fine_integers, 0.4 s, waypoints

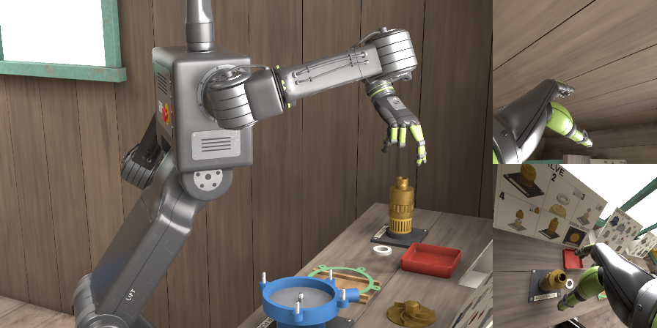R 478 -96 212, 1 1 -100, 27 -96 -1, 96, tips 15 -12 123, 23 105 124, 6 106 125, -10 40 66, -21 39 59. L 298 481 265, 81 -58 11, -59 -77 25, 96, tips 15 12 123, 21 -106 124, 4 -106 125, -13 -107 122, -28 -104 102. Base. Camera -317 -1534 641, 26 93 -27, 96 -28 -2
47758,-9553,21204,-31042,-4229,-140,9600,1512,-1218,12301,2319,10515,12436,610,10618,12532,-997,4010,6617,-2102,3872,5929,29838,48124,26495,17306,-3248,17753,9600,1503,1197,12309,2112,-10564,12424,399,-10617,12530,-1256,-10691,12154,-2815,-10436,10223,0,0,0

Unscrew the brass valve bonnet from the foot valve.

48109,-10135,17566,-31014,-4220,-225,7247,1518,116,12434,2414,8805,12511,608,9121,12541,-1013,4042,6579,-2072,3872,5929,29837,48143,26480,17307,-3255,17759,9600,1501,1195,12310,2112,-10563,12425,399,-10616,12531,-1257,-10692,12153,-2816,-10436,10223,31,27,3
